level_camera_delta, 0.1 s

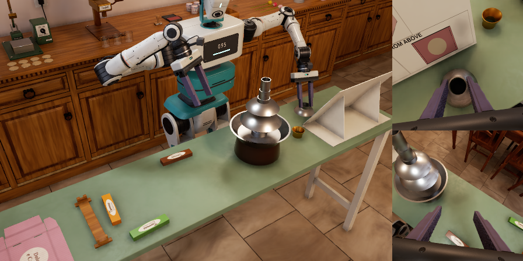R 27 695 1161, 41 88 -24, -51 0 -86, 76. L 560 976 1563, 10 89 -45, -98 0 -21, 43. Base. Camera 1017, 0 59 81, 100 0 0

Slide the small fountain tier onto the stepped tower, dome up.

R500500500 L500498500500500500490 B500500500
